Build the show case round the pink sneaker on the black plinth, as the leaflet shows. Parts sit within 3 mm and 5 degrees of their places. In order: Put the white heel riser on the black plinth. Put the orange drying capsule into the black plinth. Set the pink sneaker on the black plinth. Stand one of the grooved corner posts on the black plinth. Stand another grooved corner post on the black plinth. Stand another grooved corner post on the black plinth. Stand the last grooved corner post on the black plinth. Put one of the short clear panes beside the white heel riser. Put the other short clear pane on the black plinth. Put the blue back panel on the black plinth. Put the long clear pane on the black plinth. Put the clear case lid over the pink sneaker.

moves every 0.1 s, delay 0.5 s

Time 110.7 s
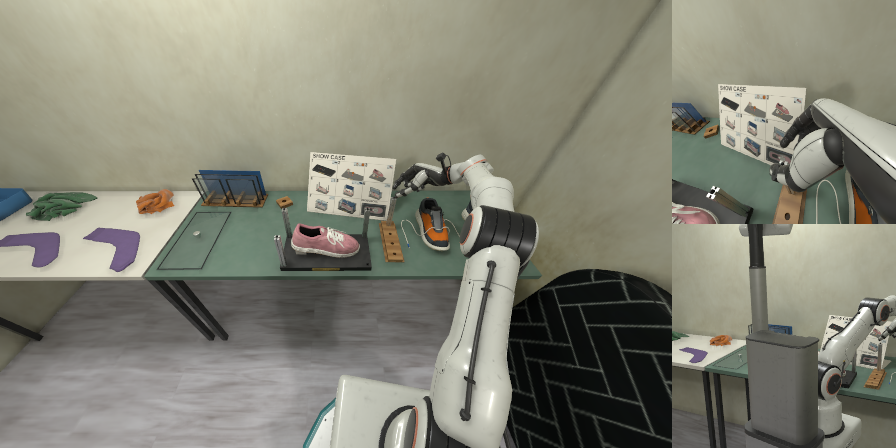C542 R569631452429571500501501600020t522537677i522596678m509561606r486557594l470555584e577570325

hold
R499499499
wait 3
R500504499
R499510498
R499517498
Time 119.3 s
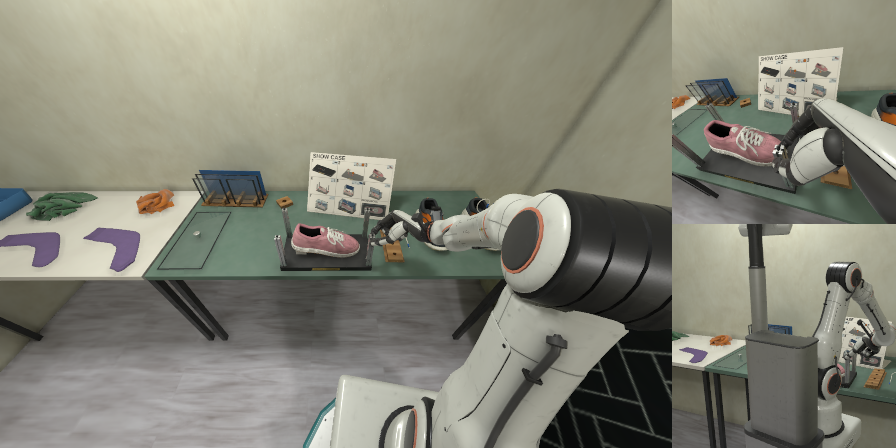C542 R538642394429571502503500600004t522549676i523585678m510564589r485561579l469559572e558534285

Rt500503499i500497499
Rt500499500i500501500
Rt500499500i500501500
Rt500499500i500502500
R500500499t500498500i500502500
Rt500494500i499506500m500499502r500499502l500499502
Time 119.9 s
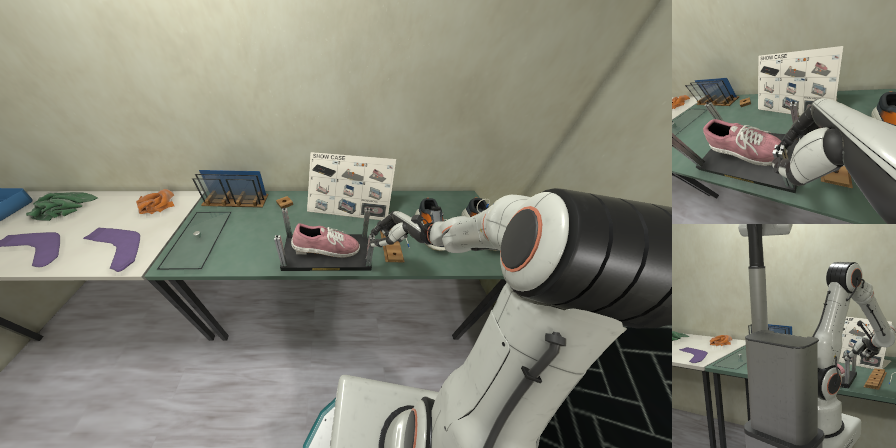C542 R538643393429571502503500600004t522549676i523585678m510564589r485561579l469559572e558534286

Rt500491500i499508500m500501505
Rm499500507r500497508l501497507
Rm500496508r500498505l501499504
Rm500498509r501496506l501498507
Rm500500507r501498505l501499506
Rt500499500m499501505l501498504
Rr500500503l501500502
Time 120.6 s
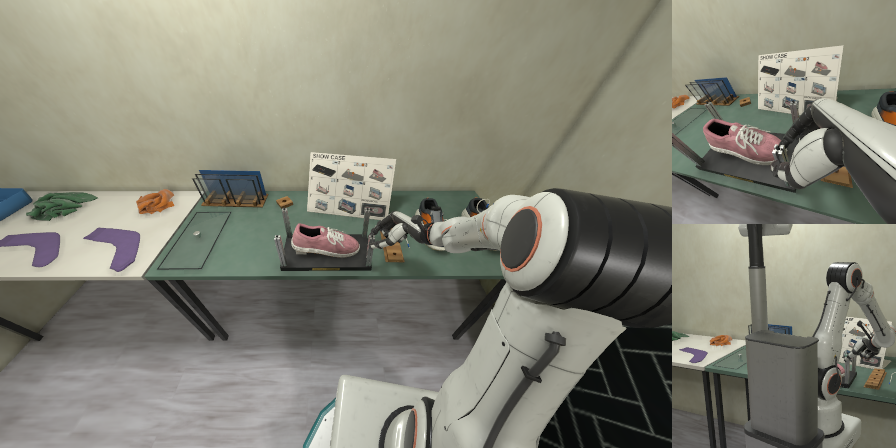C542 R538643393429571502503500600015t522542676i522593678m510564592r485560581l468559574e558534286

Rm500500502r499501502
Rm500500501r499501502
hold
R500498499
R500493499
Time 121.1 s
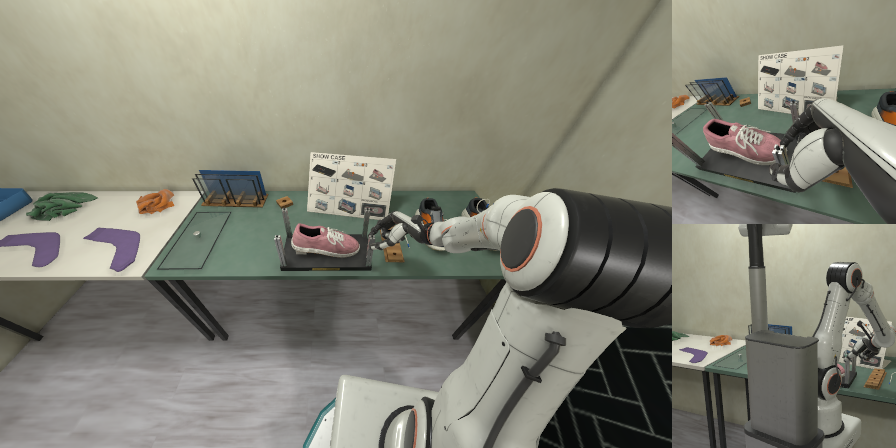C542 R538643393429571502503500600020t522538676i522596678m509562604r487556591l470555584e558534286

R500485499
R500476500
R500471500
R500470499
R500474499
R500482500
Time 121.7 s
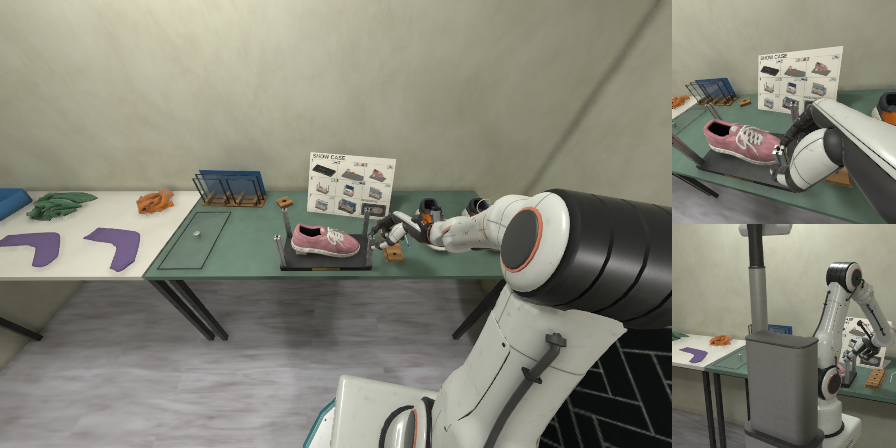C542 R538642393429571502503500600020t521537676i522596678m509562605r486557593l470556584e558534285

R500488500
R500494499
hold
hold
hold
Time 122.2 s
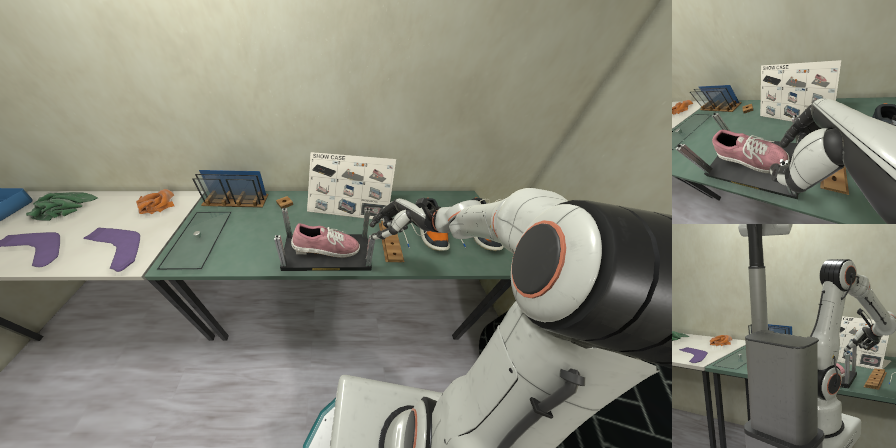C542 R538629393429571502503500600020t521537676i522596678m509562605r486557593l470556584e555531277

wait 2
Rt500494501i500507501m500500506
Rt499479503i501523503m499502527
Rt500461501i504538501m497531558
Rt500458498i509540497m496575561
Rt501471496i508523497m501576538
Rt500486497i507512497m503546511
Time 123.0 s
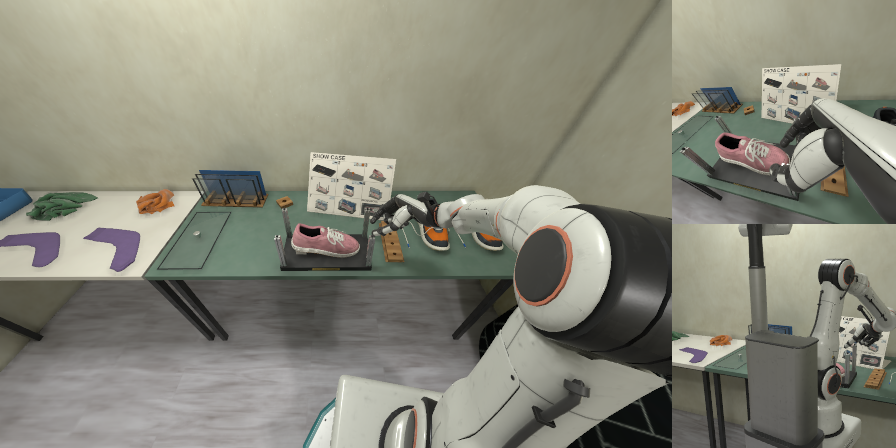C542 R538626393429571502503500600020t521537676i522596678m509562605r486557593l470556584e554531276

Rm503520500
Ri502503499
hold
hold
R495498503501500499500t500502501i500493502m500498500
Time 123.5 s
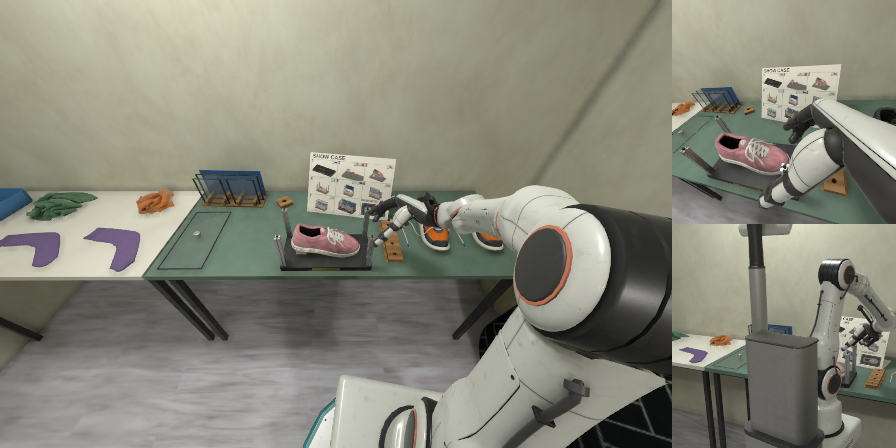C542 R538626393429571502503500600126t521489677i530644678m506629678r486557593l470556584e554531276

R487496508501500498500t500508501i500487501m500492499
R475495514500500495500t500512502i500486501m500488500
R466493520500501492500t500513501i500490499m500488500
R460491524501501489500i500489499m500487500
R457491526502501488500i500489500m500488500
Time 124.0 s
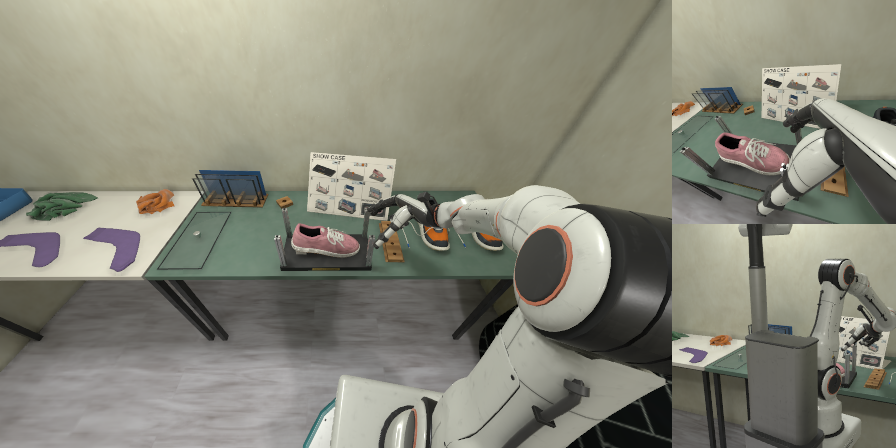C542 R538626393429571502503500600136t521484675i534649677m509649678r486557593l470556584e554531276

R456491526502501487500i500487500m500488500
R456490526502501486500t500502498i500487500m500488500
R457490525502501487500t500508499i500488500m500488500
R459490523503501488500t500511500i500488500m500488500
R462491521503501489500t500512500i500488500m500488500
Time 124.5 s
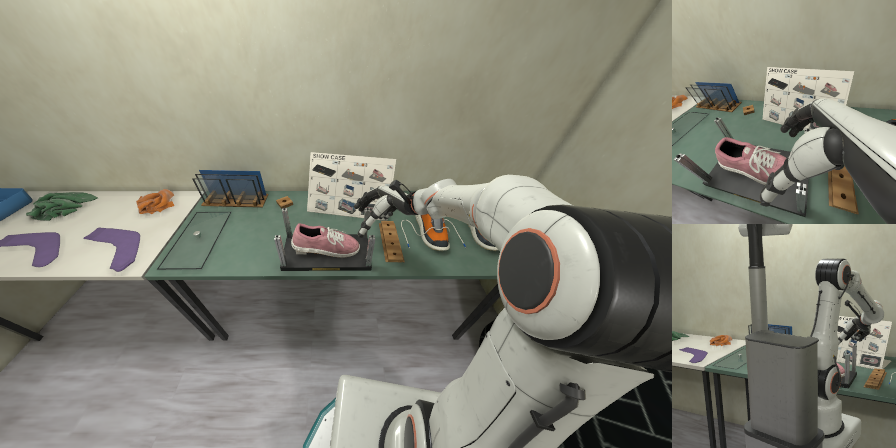C542 R524624403438578502503500600109t521500679i533629678m509632678r486557593l470556584e551531277

R464492520502501489500t500512500i500489500m500488500
R461493522502500489500t500511500i500489500m500488500
R459493523502500489500t500512500i500489500m500488500
R457492524502501488500t500512500i500489500m500488500
R458492525502501488500t500512500i500495500m500489500
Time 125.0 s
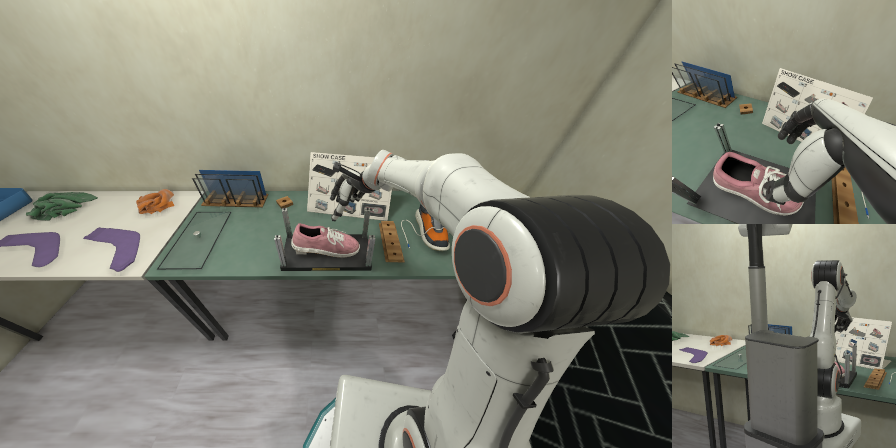C542 R502621417459591503504498600080t521508677i533608678m509612678r486557593l470556584e544532283

R463494522502500491500t500512500i500496500m500495500
R472495516501500494500t500512500m500497500
R481496511501500496500t500512500
R489497506t500502499i500498499m500498499
R494498503501500499500t500504498i500496499m500496498r500501498l500500498
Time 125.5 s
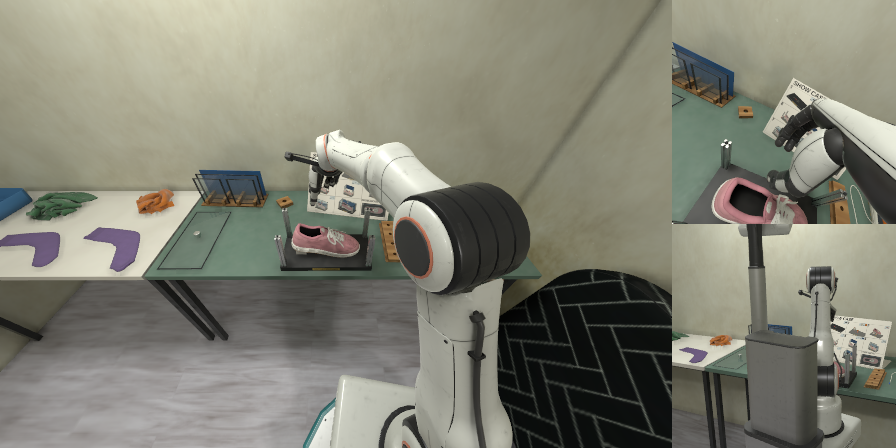C542 R482617430480598506504495600042t521527677i534589678m508592678r486557593l470556584e533539296

Rt500501500i500501500m501500500r500500501l500500501
Rt500505500i499500500m500499500r500501500l501500500
Rt501508499i499498500m500498500r500501497l500501497
Rt501511497i499495499m500495498r500500496l501500496
Rt500498501i501502501m500502501r500499502l500499502
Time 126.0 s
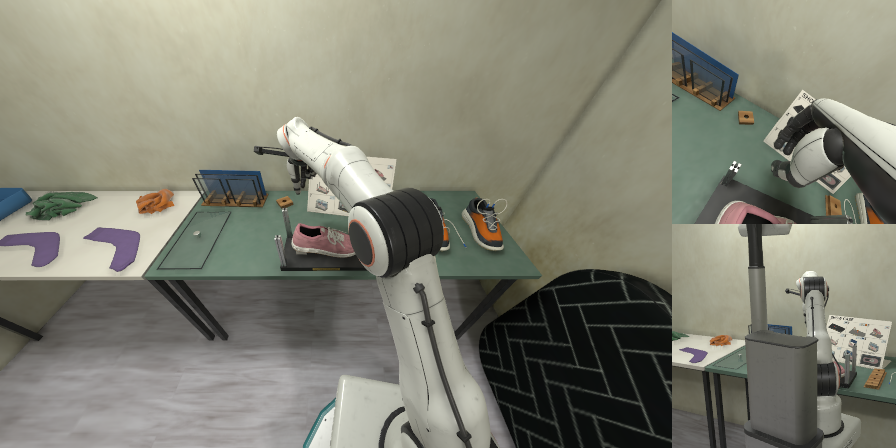C542 R468615438491599506504494600019t521544677i534585678m508585678r486557593l470556584e523548307

Rt499495502r500500503l500500503
R502499499r500500503l500500503
hold
R502499498m500501500
hold
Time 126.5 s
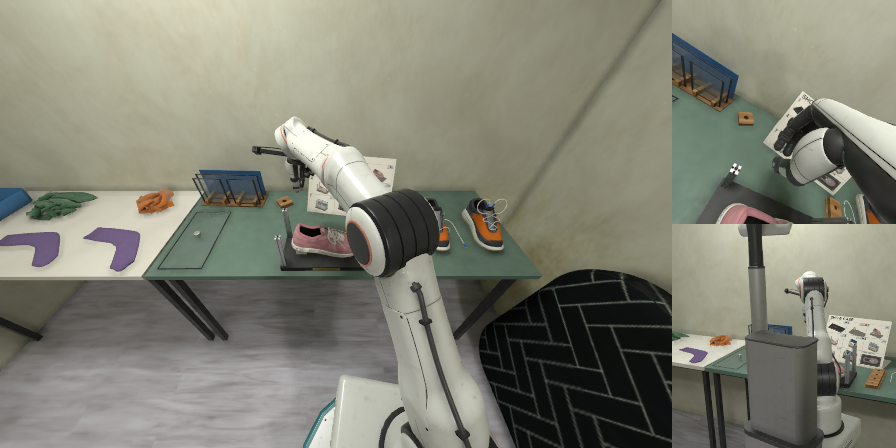C542 R468615439492599507504493600007t522553675i532581677m509581676r486557590l470556581e522549308

hold
hold
B501504500
B503511500
B506520500
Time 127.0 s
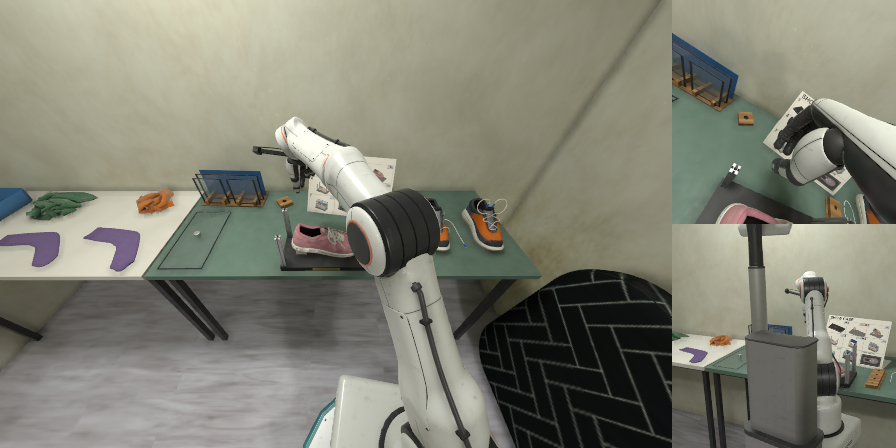C542 R468615439492599507504493600016t521548677i534585678m509585678r486557594l470555585e523549307

B508527500
B510533500
B511539500
R501498499 B513546500
B515552501
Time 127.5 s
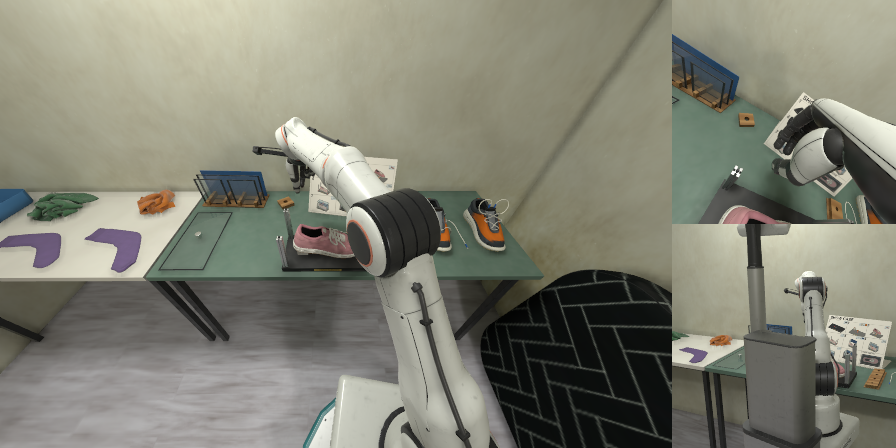C542 R468615439491599507504493600016t521548677i534585678m509585678r486557594l470555585e523549307

B516556501
B517560500
B518564500
B519566501
B520567501
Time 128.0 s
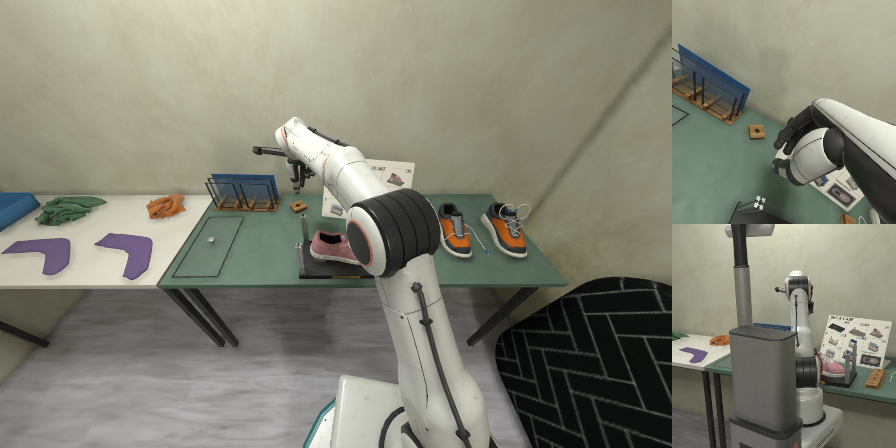C542 R468615439491599507504493600016t521548677i534585678m509585678r486557594l470555585e525549306

B520569500
B520568500
B519566500
B519565500
B518562500
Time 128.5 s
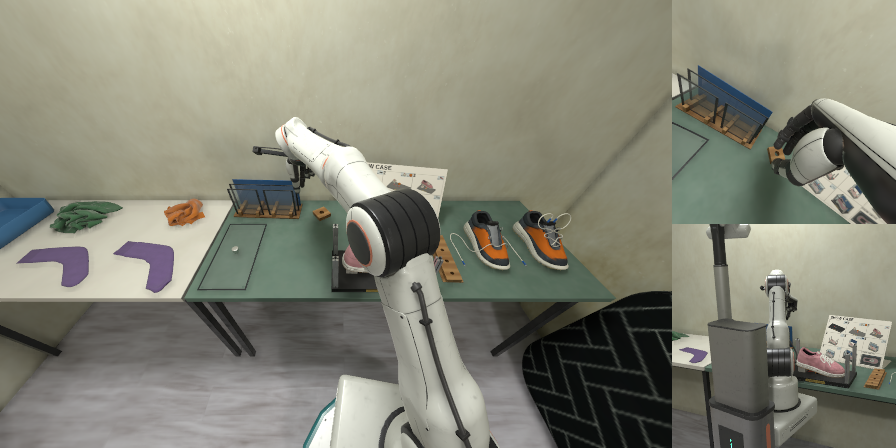C542 R468615439492599507504493600016t521548677i534585678m509585678r486557594l470555585e526549306

B517559501
B516555501
B515550500
B513544500
B510538500
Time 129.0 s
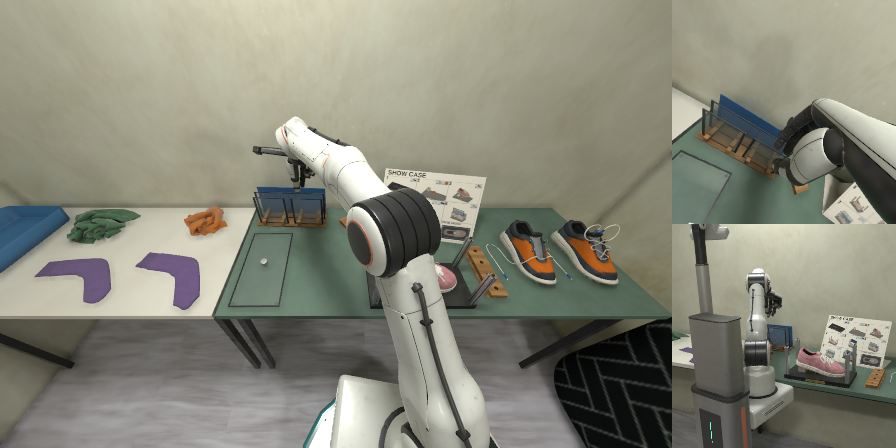C542 R468615439492599507504493600016t521548677i534585678m509585678r486557594l470555585e526549306

B509532500
B507524500
B505517501
B502509500
hold
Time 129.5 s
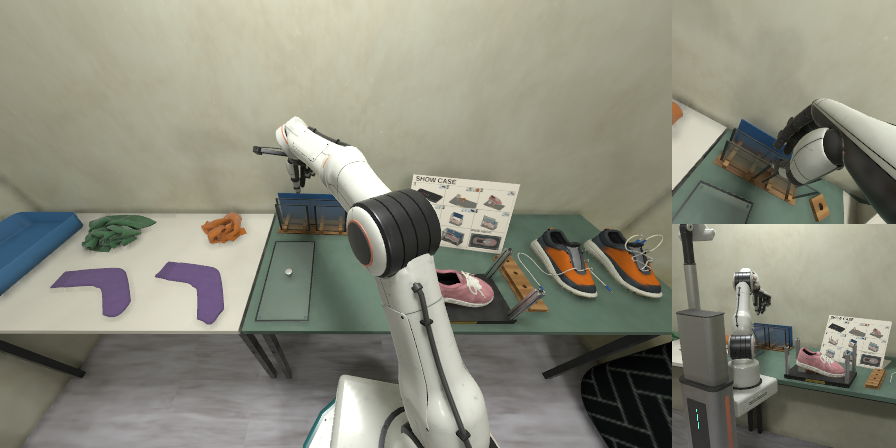C542 R468615439492599507504494600016t521548677i534585678m509585678r486557594l470555585e525549306

hold
hold
hold
R500506500
R500514500
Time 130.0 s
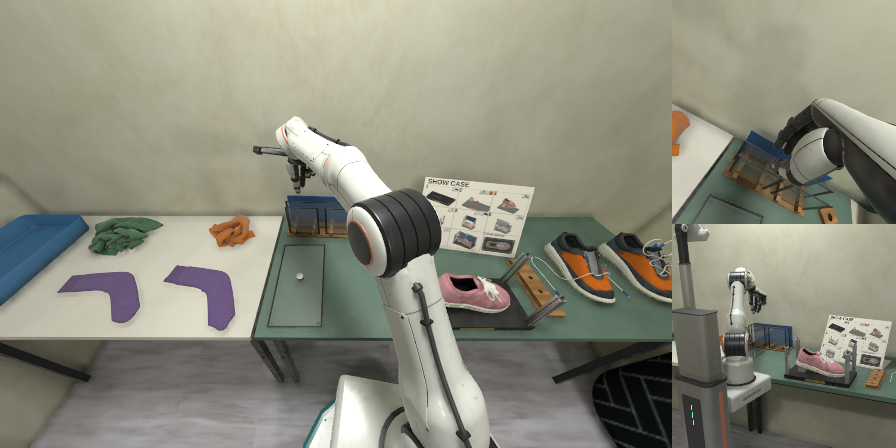C542 R469615438492599507504493600016t521548677i534585678m509585678r486557594l470555585e523549307

R499525501
R498530502
R498531502
R498528501
R499519501
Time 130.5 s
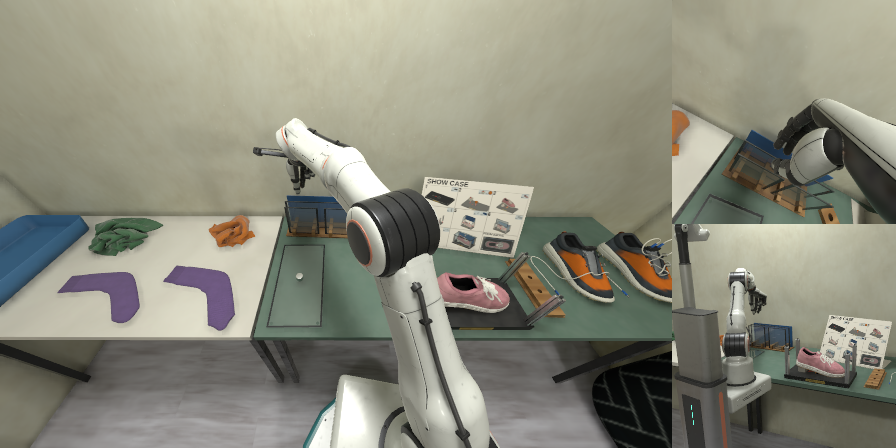C542 R468617439492599507504493600016t521548677i534585678m509585678r486557594l470555585e522549308

R500511500
R501504499
hold
hold
hold
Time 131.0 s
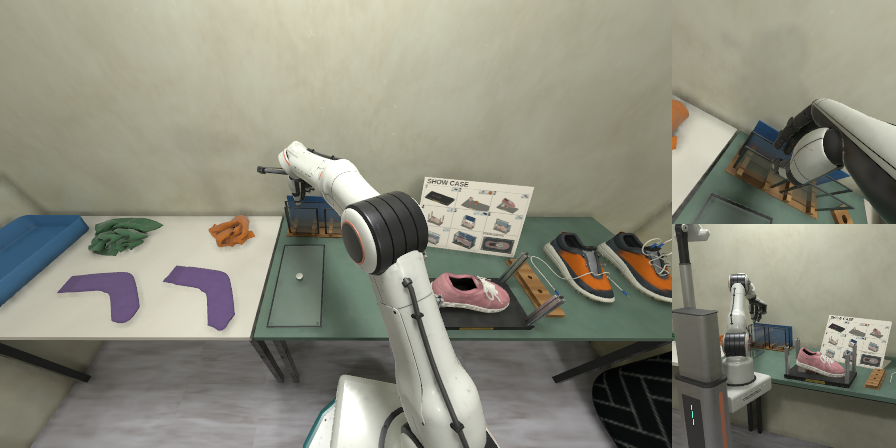C542 R467633440492599507504494600016t521548677i534585678m509585678r486557594l470555585e521552311

R501505497
R502511495501500500500
R502517496
R502517497
R501515498500500499500
R501509499
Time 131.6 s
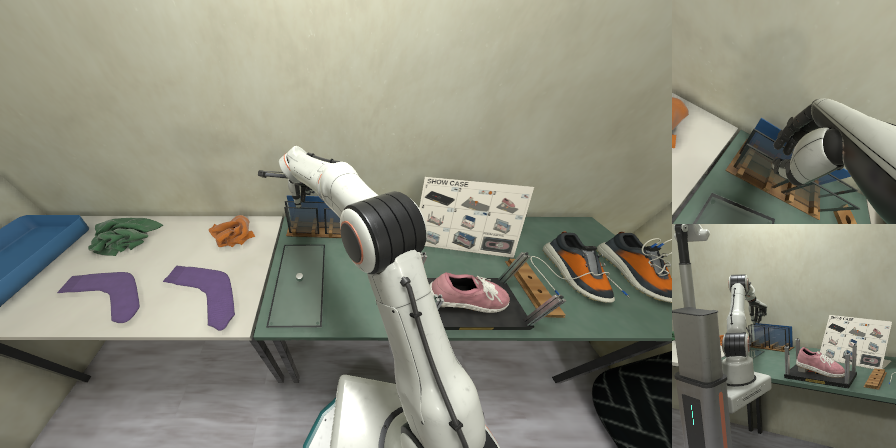C542 R467635441492599507504493600016t521548677i534585678m509585678r486557594l470555585e520553311

hold
R501500498
hold
R501499499t500505500i500494500m500495500
hold
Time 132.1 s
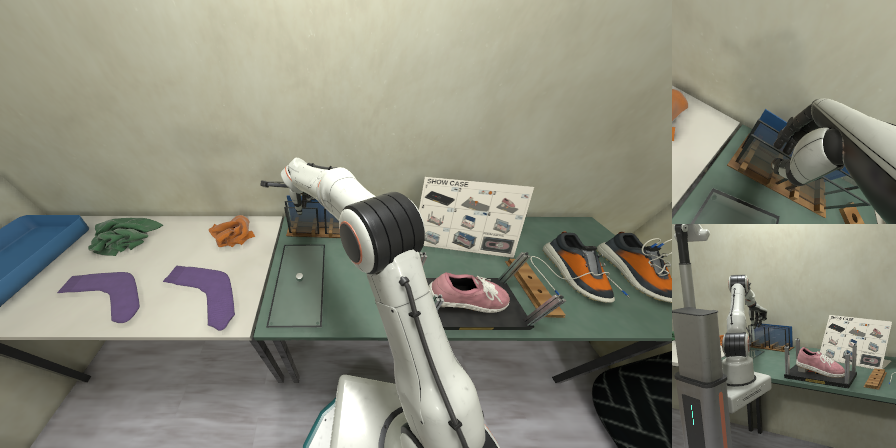C542 R467644440493599508504493600016t521548677i534585678m509585678r486557594l470555585e520553312

Rt500505500i500493500m500495500
Rt500504500i500498499m500495500
Rt500504500m500495500
Rt500504500m500500499
Rt500505500m500501499
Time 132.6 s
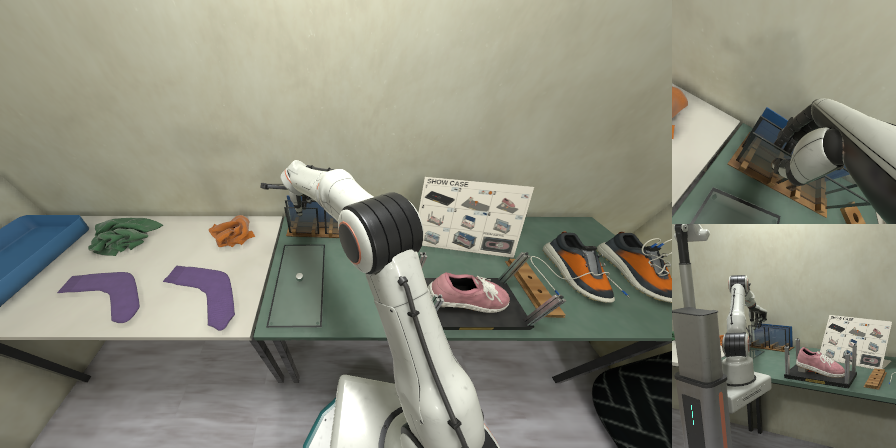C542 R467645440493599508504492600013t521549677i534584679m509584678r486557594l470555585e520554312

Rt501512496i498494498m500492497r500501498l501500498
Rt502524489i497487495m499484493r500500496l501500496
Rt504534483i496481492m498480490r500500496
Rr500500496l501501496
R501495498r500500496l501501496
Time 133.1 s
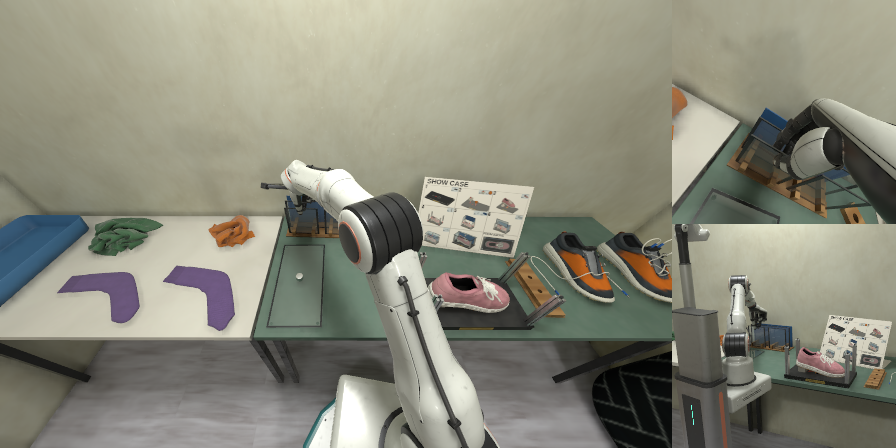C542 R467645440493599508504492600001t522556677i534579678m509578678r486557594l470555585e520554312

R501491498i496484493r500501496
R501485499r500501496l500501497
R501480499r499501496l500501497
R501479499
R500479499i498483493r499501497l500501497
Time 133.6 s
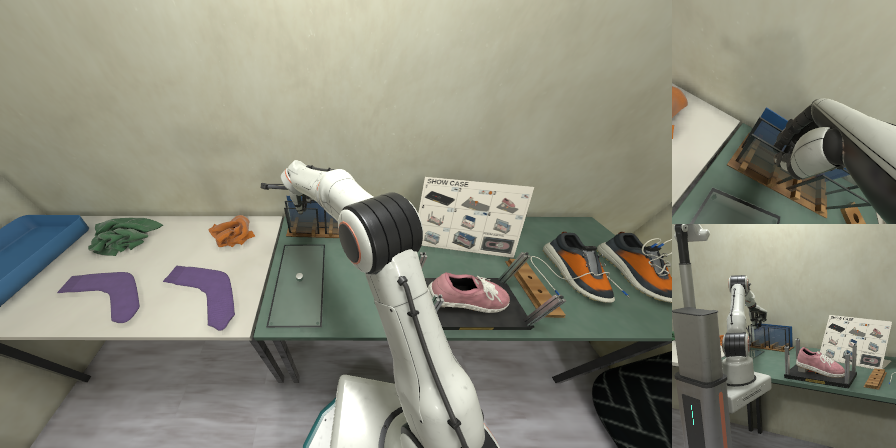C542 R467645440493599508504492600000t521559676i533577677m508577677r486557589l470556580e520554312

R500483499
R501488499
R501493499r500502499l500501499
R501496499
hold
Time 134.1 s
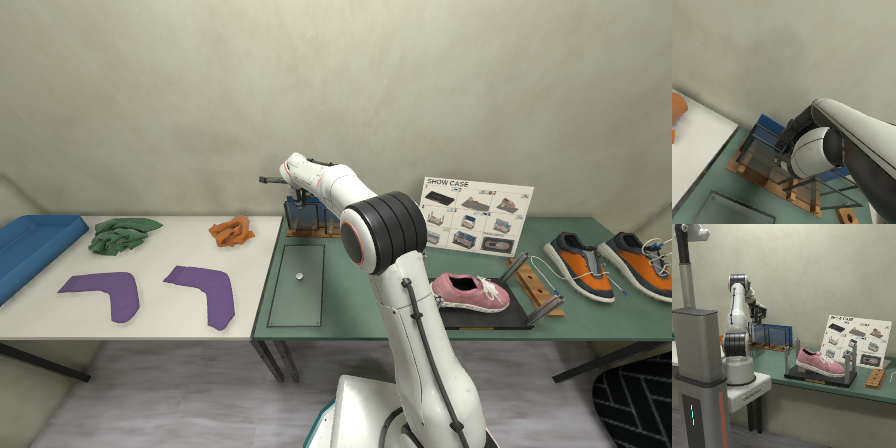C542 R467638440493599508504492600000t521559676i532577677m507576677r486558583l470558575e521552311

Rr500502499
hold
R503496497
R506492495500501500500
R513486489500504500500
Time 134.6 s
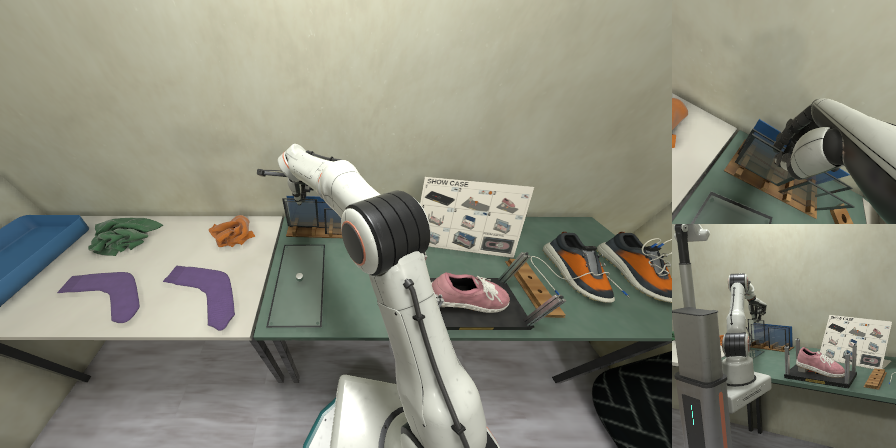C542 R467633440493599508504493600000t521559676i534577677m507576677r486560580l469559573e521551310

R524483481500507500500
R533481473500511500500
R539481469499513500500
R541481467499515500500
R542482467499516499500
R542483466499517499500
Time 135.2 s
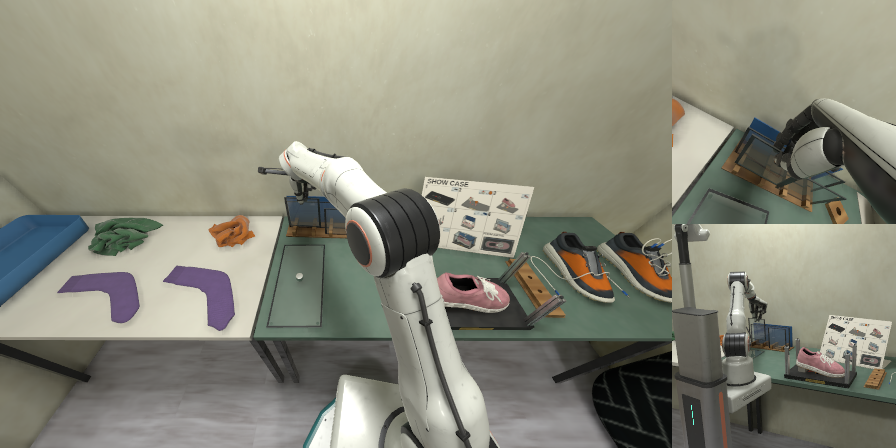C542 R471629436493599508508492599000t521559676i534577677m507576677r486561579l469559572e522549307

R541483466498517499500
R541483467498518499500
R542483467498519499500
R542484467498519498500
R541484468498519498500
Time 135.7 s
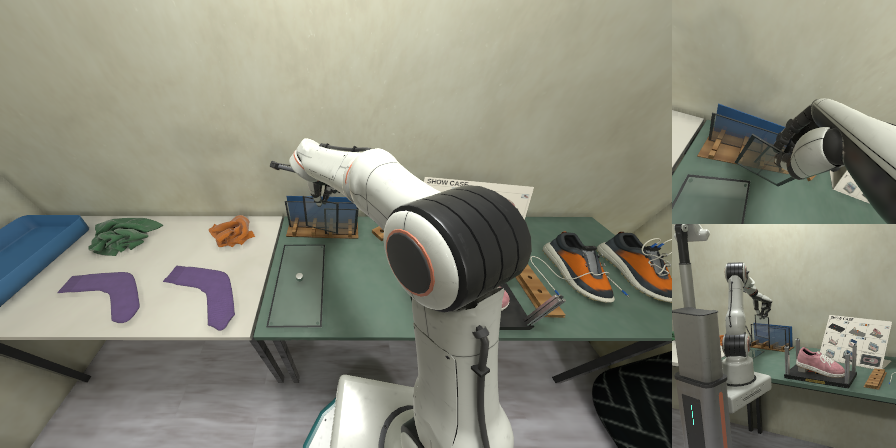C542 R492619420494599511534491594000t521559676i534577677m507576677r486561579l469559572e531536290

R541484468498519499500
R542484468498519499500
R541484467498519499500
R541484467498519499500
R542485468498519499500
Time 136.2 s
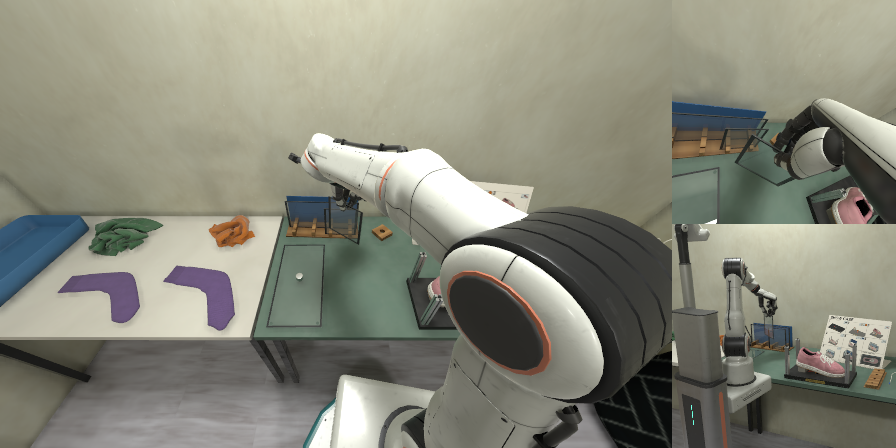C542 R514611403498599512564492577000t521559676i534577677m507576677r486561579l469559572e539530274

R543485467498519499500
R543485467498518499500
R543486467498518499500
R542488468498517498500
R543488467498517498500
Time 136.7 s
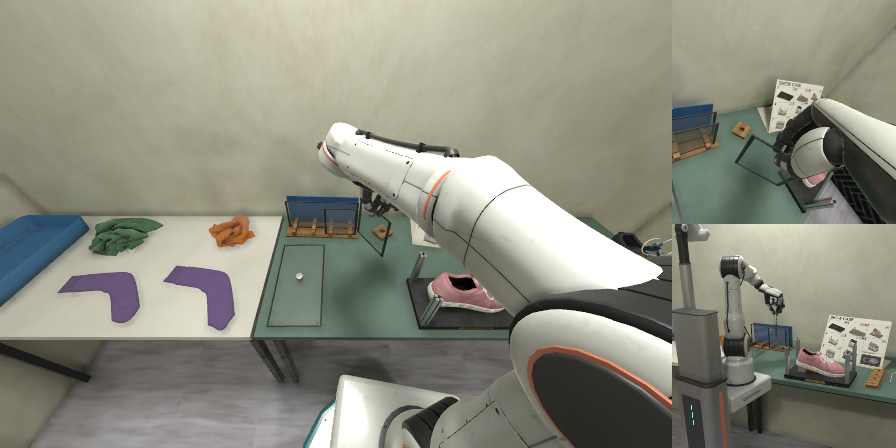C542 R536602385501599512587493550000t521559676i534577677m507576677r486561579l469559572e545528262

R542491468499515499500
R539495470499513499500
R531502476498510499500
R522510483498507499500
R513513490499505499500t503533484i495482492m500483491
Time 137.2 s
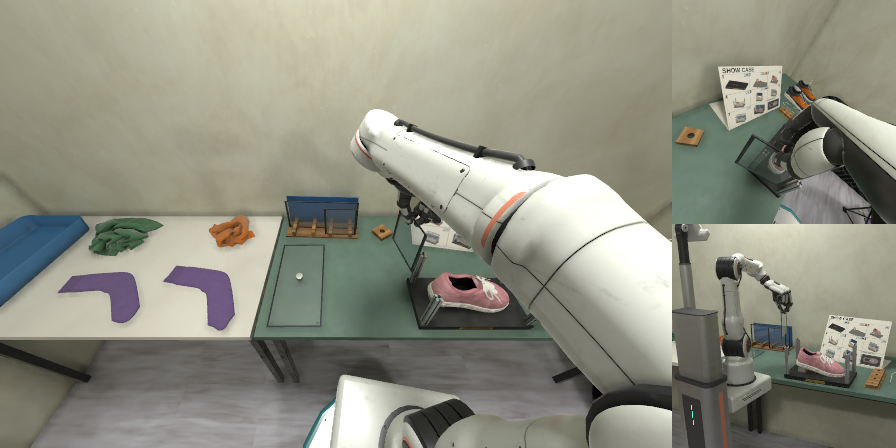C542 R559595368505599511598493519000t521559676i534577677m507576677r486561579l469559572e549528250

R505511496
R501508499
R500503500499500499500
hold
hold
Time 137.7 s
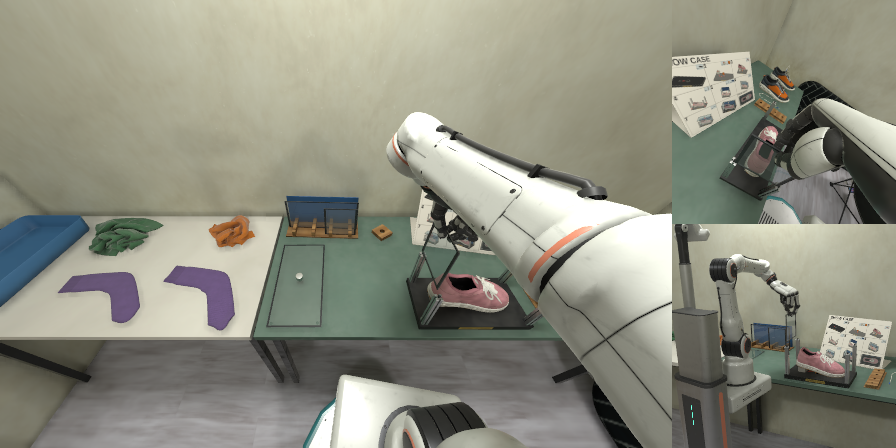C542 R575596355506599509600494501000t521559676i534577677m507576677r486561579l469559572e549530241

hold
hold
hold
R500500500
hold
R500500500
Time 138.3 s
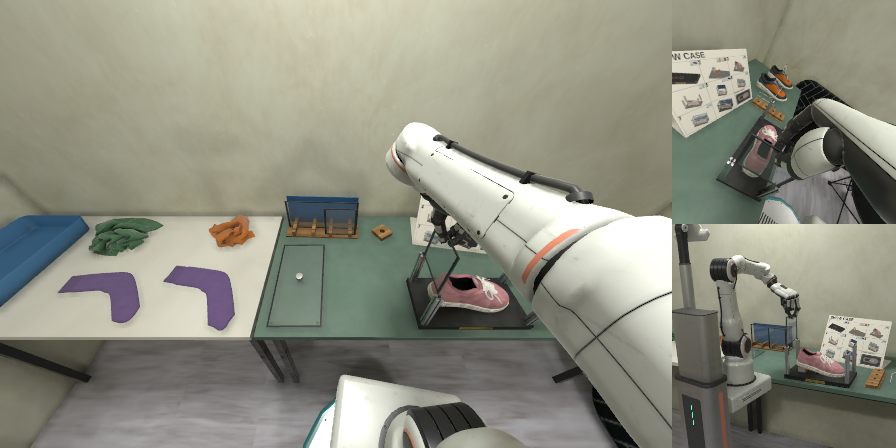C542 R576599354507599508600493499000t521559675i532577677m509576677r486561579l469559572e549529241

hold
hold
R502501500500499500500
R502502500501498500500
hold
R501499499
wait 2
R501501499
R502502499
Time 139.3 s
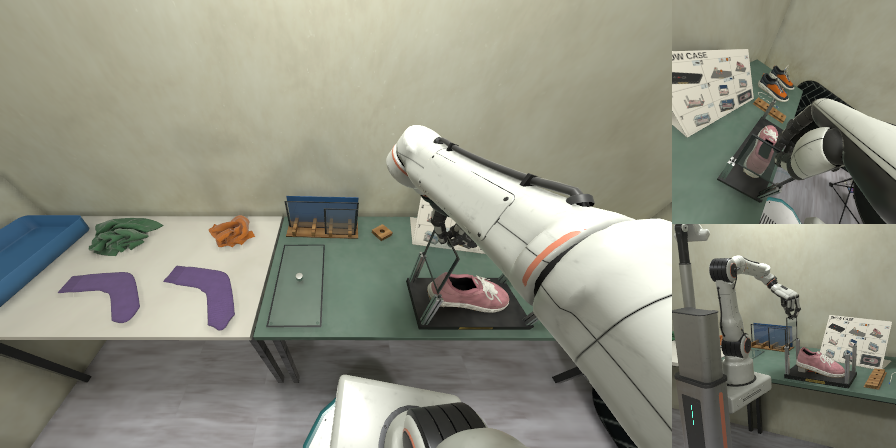C542 R576600355507599509600493501000t521559675i532577677m509576677r486561579l469559572e549530241

R501503499
R500503500
R500503500
R501503500
R501503499
R500503499
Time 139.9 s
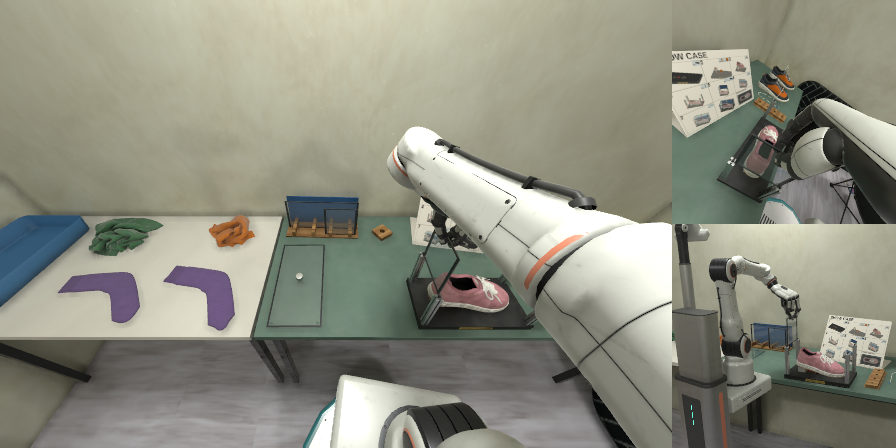C542 R577600354507599509600493501000t521559675i532577677m509576677r486561579l469559572e549530240

hold
hold
hold
R501505500
R500512500
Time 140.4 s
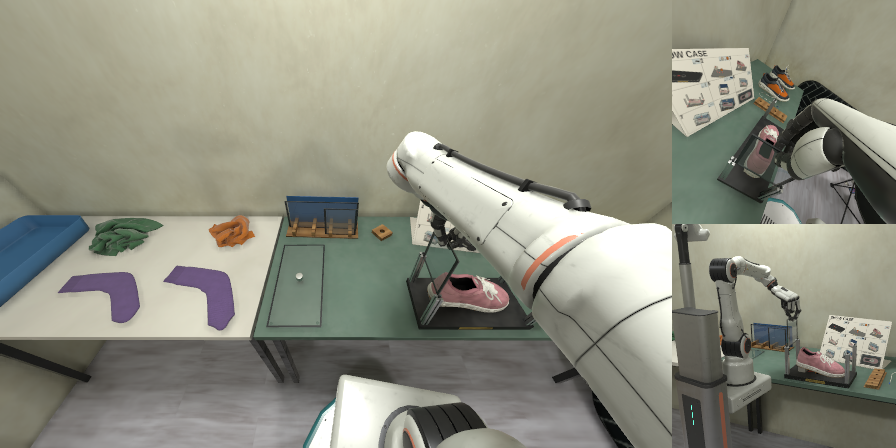C542 R577602354507599509600493501000t521559675i532577677m509576677r486561579l469559572e549530241

R500519499
R500523499
R500525500
R500526500
R500526499
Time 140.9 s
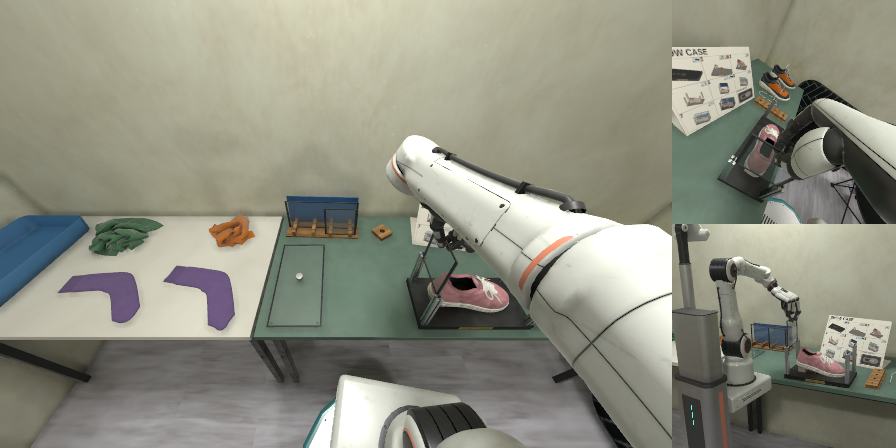C542 R577604355507599509600492501000t521559675i532577677m509576677r486561579l469559572e549530241

R500525499500500500500
R500525499
R500526499t503532485
R500526499
R500524499
